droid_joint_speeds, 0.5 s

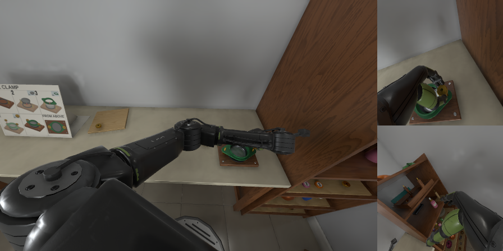R joints -44 32 112 138 102 -75 70, 207 -456 430, 80 47 -37, 53 -85 6, 96, tips 15 -12 123, 21 106 124, 4 106 125, -13 107 122, -28 104 102. L joints 65 -5 -78 71 22 -97 114, 554 -75 103, 16 -16 -97, -75 -66 -1, 24, tips 15 -28 124, 23 -67 125, 7 -67 125, -10 -42 56, -22 -42 51. Torso joints 451. Base. Head 29 47. Camera 90 36 619, 59 33 -73, 49 -87 0

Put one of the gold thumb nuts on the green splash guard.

[0.00, 0.01, 0.01, 0.00, 0.00, 0.00, 0.01, 0.00, 0.000, 0.000, 0.000, 0.000, 0.000, 0.000, 0.000, 0.000, 0.000, 0.000, 0.000, 0.000, 0.000, 0.000, 0.000, 0.08, -0.02, -0.20, -0.08, 0.15, 0.08, 0.10, 0.91, 0.000, 0.000, 0.000, 0.000, 0.000, 0.000, 0.000, 0.000, 0.000, 0.000, 0.000, 0.000, 0.000, 0.000, 0.000, -0.002, 0.000, 0.000, 0.000, 0.00, 0.00]
